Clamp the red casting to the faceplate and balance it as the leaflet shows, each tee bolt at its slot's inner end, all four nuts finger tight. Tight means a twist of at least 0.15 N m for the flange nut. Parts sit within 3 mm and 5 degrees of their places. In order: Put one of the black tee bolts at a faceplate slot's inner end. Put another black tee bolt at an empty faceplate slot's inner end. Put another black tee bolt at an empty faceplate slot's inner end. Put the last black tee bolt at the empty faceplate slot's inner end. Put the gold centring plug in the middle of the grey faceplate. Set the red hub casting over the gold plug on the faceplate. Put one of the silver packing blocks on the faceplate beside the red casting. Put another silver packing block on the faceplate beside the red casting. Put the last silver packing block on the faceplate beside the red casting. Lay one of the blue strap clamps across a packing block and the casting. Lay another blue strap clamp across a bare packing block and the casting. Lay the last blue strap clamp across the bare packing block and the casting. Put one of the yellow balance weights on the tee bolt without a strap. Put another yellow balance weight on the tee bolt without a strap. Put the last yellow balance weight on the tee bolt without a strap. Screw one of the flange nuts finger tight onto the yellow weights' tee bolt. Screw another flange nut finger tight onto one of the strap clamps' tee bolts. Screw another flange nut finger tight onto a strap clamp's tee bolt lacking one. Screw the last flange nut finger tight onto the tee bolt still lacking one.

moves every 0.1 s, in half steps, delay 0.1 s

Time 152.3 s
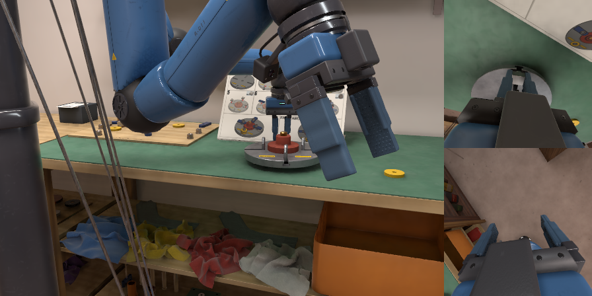C516 R534532350533589469432500427094e467525413 L542576551500600500600500493025e467505527

hold
L500500500500500500514
L499500498500500500511
hold
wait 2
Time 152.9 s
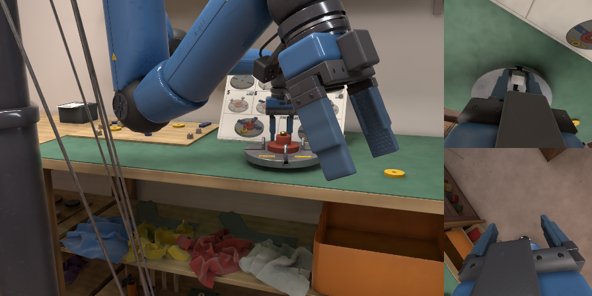C516 R534532350533589469432500427094e467525413 L542576551500600500600500493036e467505527

hold
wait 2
L500484500
L497466503500500500504
L483452511
